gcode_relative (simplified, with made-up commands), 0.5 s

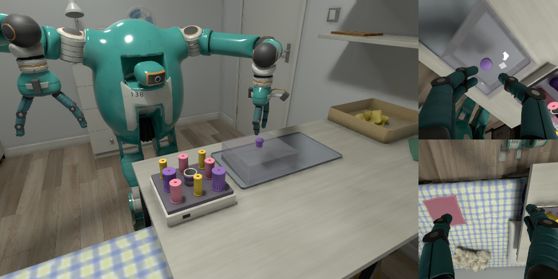R 377 -310 1034, 0 0 -100, 0 100 0, 126, tips 0 -75 146, 12 74 147, -12 74 147. L 484 292 962, -3 5 -100, 67 -74 -5, 36, tips 0 27 146, 12 -26 147, -12 -27 147. Base. Camera 1099 -186 1310, -80 38 -46, 43 91 0

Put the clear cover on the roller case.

T2 G91 G1 X-0.2 Y4.7 Z-17.6 A0.0 B0.0 C0.0 S36.2
